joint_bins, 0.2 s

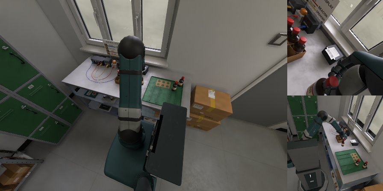R joints 76 32 108 3 -1, 217 -560 959, -1 0 -100, 25 -97 0, 19, tips 14 28 124, 24 62 126, 6 63 125. Torso joints 664. Base. Head -72 54. Camera -37 104 1606, 18 -55 -81, -95 -32 0

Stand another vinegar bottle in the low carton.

110 134 114 136 129 12 128 128 128 128 128 128 128 128 128 128 128 128 128 128 128
